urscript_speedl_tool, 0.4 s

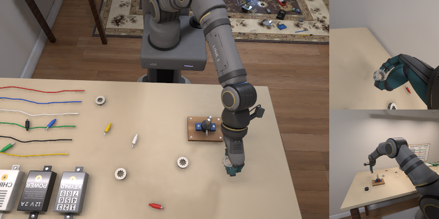R 202 602 158, 0 100 0, 5 0 -100, 28, tips 12 18 104, 20 58 105, 6 59 105. Base. Camera 677, 2 88 48, 100 -2 0

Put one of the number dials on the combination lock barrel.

speedl(in_tool([-0.008, -0.029, -0.050, -0.01, -0.02, -0.71]), a=5)
rq_move(213)
set_thumb([0.000, 0.007, -0.003])
set_index([0.000, 0.000, 0.000])
set_middle([0.001, -0.004, -0.001])
set_base([0.000, 0.000, 0.000])
